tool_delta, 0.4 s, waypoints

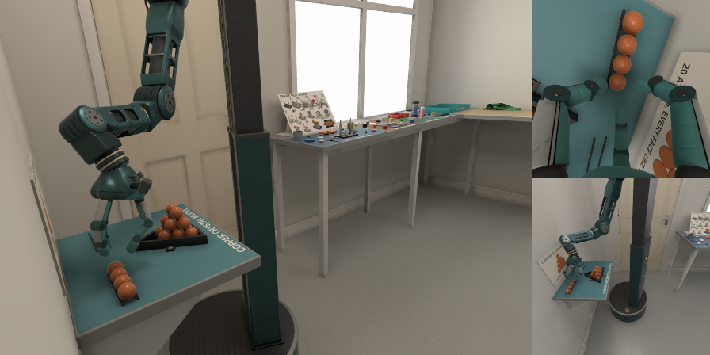R -319 296 557, -9 92 -37, -90 -24 -37, 43, tips 0 -30 152, 26 15 152, -26 15 152. Base. Camera 356, -2 29 96, 100 6 0

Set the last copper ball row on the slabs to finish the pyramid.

R497499534499500501501t500500500i500500500m500500500 B500500500
